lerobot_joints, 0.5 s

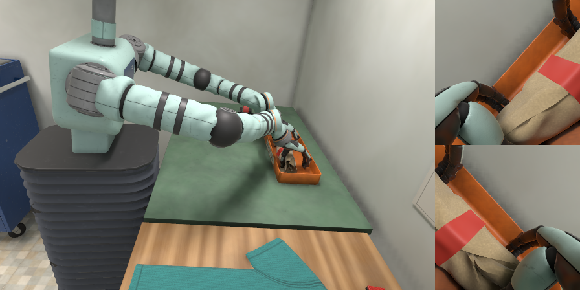R joints 83 31 -81 67 60 -69 98, 672 -81 840, 10 -1 -100, 99 -12 10, 64, tips 12 0 104, 18 76 106, 3 77 105. L joints 73 26 -60 60 53 -63 66, 692 69 839, 10 -1 -99, -99 12 -10, 63, tips 13 -1 104, 18 -76 105, 4 -77 105. Torso joints 222. Base. Camera 279 -856 1357, 13 86 -49, 99 -11 6
{"right_j1.pos": 82.8, "right_j2.pos": 30.6, "right_j3.pos": -81.1, "right_j4.pos": 67.0, "right_j5.pos": 59.9, "right_j6.pos": -69.4, "right_j7.pos": 97.8, "right_grip.pos": 79, "right_thumb_x.pos": 12.4, "right_thumb_y.pos": 0.3, "right_thumb_z.pos": 104.2, "right_index_x.pos": 17.5, "right_index_y.pos": 76.2, "right_index_z.pos": 105.5, "right_middle_x.pos": 3.3, "right_middle_y.pos": 76.8, "right_middle_z.pos": 105.0, "left_j1.pos": 73.3, "left_j2.pos": 26.0, "left_j3.pos": -60.0, "left_j4.pos": 60.0, "left_j5.pos": 53.2, "left_j6.pos": -63.0, "left_j7.pos": 66.4, "left_grip.pos": 78, "left_thumb_x.pos": 12.9, "left_thumb_y.pos": -1.2, "left_thumb_z.pos": 104.0, "left_index_x.pos": 18.0, "left_index_y.pos": -76.4, "left_index_z.pos": 104.9, "left_middle_x.pos": 3.6, "left_middle_y.pos": -76.7, "left_middle_z.pos": 105.1, "t1.pos": 222.0, "forward.pos": 0.0, "left.pos": 0.0, "turn_left.pos": 0.0}

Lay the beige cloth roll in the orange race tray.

{"right_j1.pos": 82.8, "right_j2.pos": 30.5, "right_j3.pos": -81.1, "right_j4.pos": 66.7, "right_j5.pos": 59.6, "right_j6.pos": -69.2, "right_j7.pos": 97.7, "right_grip.pos": 73, "right_thumb_x.pos": 13.4, "right_thumb_y.pos": 5.3, "right_thumb_z.pos": 104.1, "right_index_x.pos": 17.5, "right_index_y.pos": 76.3, "right_index_z.pos": 105.5, "right_middle_x.pos": 3.2, "right_middle_y.pos": 77.1, "right_middle_z.pos": 104.6, "left_j1.pos": 73.4, "left_j2.pos": 26.0, "left_j3.pos": -59.9, "left_j4.pos": 60.0, "left_j5.pos": 53.3, "left_j6.pos": -63.1, "left_j7.pos": 66.4, "left_grip.pos": 77, "left_thumb_x.pos": 12.9, "left_thumb_y.pos": -2.2, "left_thumb_z.pos": 104.0, "left_index_x.pos": 18.0, "left_index_y.pos": -76.2, "left_index_z.pos": 104.9, "left_middle_x.pos": 3.9, "left_middle_y.pos": -76.5, "left_middle_z.pos": 104.4, "t1.pos": 222.0, "forward.pos": 0.1, "left.pos": 0.1, "turn_left.pos": 0.0}
